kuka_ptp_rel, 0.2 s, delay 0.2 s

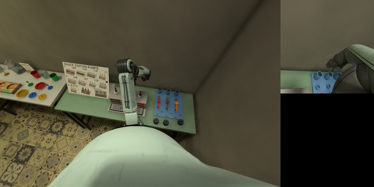R joints 0 23 113 -32 -109 36, 626 -86 319, 0 -1 -100, 59 -80 1, 115, tips 19 -12 148, 31 123 150, 8 123 150, -13 48 80. Torso joints 737. Base. Head -8 56. Camera 100 -10 945, 55 -8 -83, -14 -99 0

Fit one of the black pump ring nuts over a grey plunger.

PTP_REL {A1 0.43, A2 -0.72, A3 0.57, A4 0.77, A5 0.66, A6 -0.81}
GRIP(111.6)
SET_thumb({thumb_x 0.3, thumb_y 7.2, thumb_z 0.7})
SET_index({index_x -0.2, index_y -3.2, index_z 0.2})
SET_middle({middle_x -0.2, middle_y -3.2, middle_z 0.0})
